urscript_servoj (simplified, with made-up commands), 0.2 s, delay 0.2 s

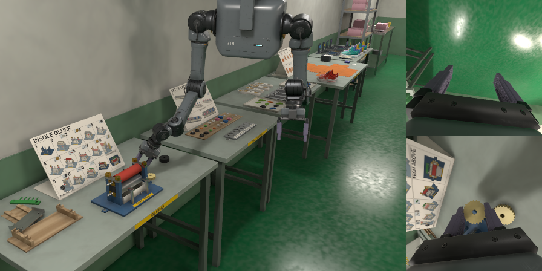R joints -3 1 4 72 45 -49 -71, 379 -439 66, 13 -49 -86, -43 75 -49, 45. L joints -11 6 0 126 1 -95 -1, 417 279 328, 34 8 -94, 2 100 9, 94. Torso joints 712. Base. Camera 1863 321 908, -89 -26 -38, -29 96 2
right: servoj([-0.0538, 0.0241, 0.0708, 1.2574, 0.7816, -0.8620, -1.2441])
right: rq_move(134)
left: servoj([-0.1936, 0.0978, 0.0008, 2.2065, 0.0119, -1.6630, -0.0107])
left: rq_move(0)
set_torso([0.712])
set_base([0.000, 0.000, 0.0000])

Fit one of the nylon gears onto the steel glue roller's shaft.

right: servoj([-0.1725, -0.0830, 0.1495, 1.3170, 0.5493, -0.4246, -0.8843])
right: rq_move(172)
set_base([0.000, 0.000, 0.0001])
